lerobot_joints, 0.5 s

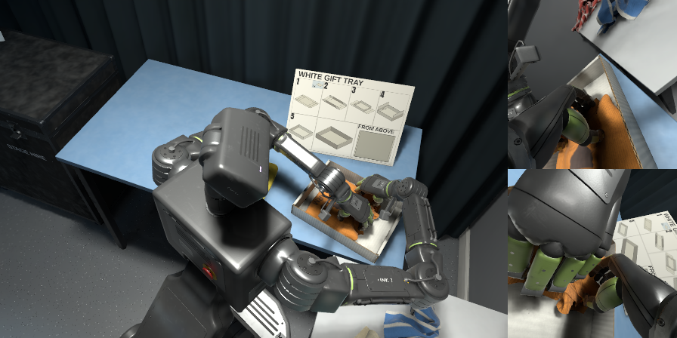R joints 66 42 -73 81 101 -57 -68, 548 -143 831, 24 5 -97, -3 100 4, 36, tips 15 24 124, 21 76 126, 4 74 125, -13 72 122, -27 73 109. L joints 78 4 -96 92 -126 54 -156, 429 -156 833, 16 9 -98, -34 94 3, 50, tips 15 -15 125, 21 -80 126, 4 -79 125, -12 -80 121, -27 -82 109. Torso joints 376. Base. Camera -260 -361 1892, 46 43 -78, 70 -72 1
{"right_j1.pos": 66.0, "right_j2.pos": 41.5, "right_j3.pos": -72.6, "right_j4.pos": 80.8, "right_j5.pos": 101.3, "right_j6.pos": -56.7, "right_j7.pos": -68.3, "right_grip.pos": 37, "right_thumb_x.pos": 15.5, "right_thumb_y.pos": 24.3, "right_thumb_z.pos": 124.0, "right_index_x.pos": 20.6, "right_index_y.pos": 76.5, "right_index_z.pos": 125.6, "right_middle_x.pos": 3.9, "right_middle_y.pos": 73.9, "right_middle_z.pos": 125.0, "right_ring_x.pos": -12.7, "right_ring_y.pos": 71.6, "right_ring_z.pos": 121.8, "right_little_x.pos": -27.3, "right_little_y.pos": 73.5, "right_little_z.pos": 109.2, "left_j1.pos": 78.4, "left_j2.pos": 3.9, "left_j3.pos": -96.0, "left_j4.pos": 92.1, "left_j5.pos": -125.6, "left_j6.pos": 54.4, "left_j7.pos": -155.5, "left_grip.pos": 52, "left_thumb_x.pos": 15.0, "left_thumb_y.pos": -14.6, "left_thumb_z.pos": 124.9, "left_index_x.pos": 21.0, "left_index_y.pos": -79.6, "left_index_z.pos": 125.6, "left_middle_x.pos": 4.0, "left_middle_y.pos": -79.3, "left_middle_z.pos": 125.3, "left_ring_x.pos": -12.2, "left_ring_y.pos": -79.6, "left_ring_z.pos": 121.5, "left_little_x.pos": -27.4, "left_little_y.pos": -82.1, "left_little_z.pos": 109.2, "t1.pos": 375.6, "forward.pos": 0.0, "left.pos": 0.0, "turn_left.pos": 0.0}

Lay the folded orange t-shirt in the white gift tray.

{"right_j1.pos": 66.6, "right_j2.pos": 42.2, "right_j3.pos": -73.9, "right_j4.pos": 80.2, "right_j5.pos": 103.2, "right_j6.pos": -55.9, "right_j7.pos": -70.0, "right_grip.pos": 37, "right_thumb_x.pos": 15.5, "right_thumb_y.pos": 22.8, "right_thumb_z.pos": 123.8, "right_index_x.pos": 20.7, "right_index_y.pos": 75.5, "right_index_z.pos": 125.5, "right_middle_x.pos": 3.9, "right_middle_y.pos": 72.1, "right_middle_z.pos": 125.0, "right_ring_x.pos": -12.7, "right_ring_y.pos": 69.3, "right_ring_z.pos": 121.8, "right_little_x.pos": -27.3, "right_little_y.pos": 70.6, "right_little_z.pos": 109.3, "left_j1.pos": 78.4, "left_j2.pos": 2.6, "left_j3.pos": -96.1, "left_j4.pos": 90.4, "left_j5.pos": -125.0, "left_j6.pos": 54.5, "left_j7.pos": -156.0, "left_grip.pos": 51, "left_thumb_x.pos": 15.1, "left_thumb_y.pos": -15.3, "left_thumb_z.pos": 123.9, "left_index_x.pos": 21.0, "left_index_y.pos": -79.5, "left_index_z.pos": 125.7, "left_middle_x.pos": 3.8, "left_middle_y.pos": -80.2, "left_middle_z.pos": 125.2, "left_ring_x.pos": -12.0, "left_ring_y.pos": -80.2, "left_ring_z.pos": 121.0, "left_little_x.pos": -27.7, "left_little_y.pos": -81.5, "left_little_z.pos": 109.3, "t1.pos": 376.3, "forward.pos": 0.0, "left.pos": 0.0, "turn_left.pos": 0.0}
